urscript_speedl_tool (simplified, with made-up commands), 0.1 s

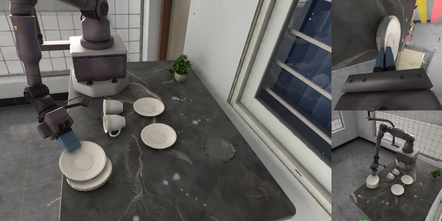R -216 496 442, 62 58 -53, 44 -82 -38, 3. Camera 1302, 6 61 79, 100 -9 0

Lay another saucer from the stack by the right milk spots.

speedl(in_tool([-0.001, 0.059, -0.042, 0.00, 0.00, 0.00]), a=5)
rq_move(255)
